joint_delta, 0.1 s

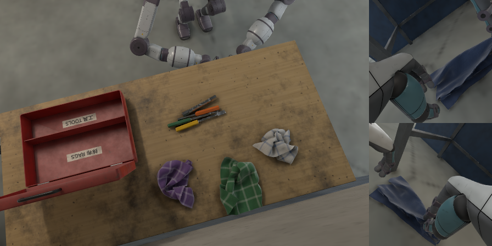R joints 80 38 -75 105 5 -58 63, 700 -46 168, 4 -1 -100, 96 27 4, 0, tips 21 42 153, 30 59 154, 6 57 153. L joints 75 46 -75 103 -4 -52 78, 695 157 125, 9 -1 -100, -99 8 -9, 40, tips 22 -28 153, 30 -88 154, 6 -88 154. Torso joints 22. Base. Camera 1444 -446 2020, -29 5 -96, 30 95 -4

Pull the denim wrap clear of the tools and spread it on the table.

Rt504531488i498480491m501493496 L501499499497501504498499t500500500i500501500m500501500
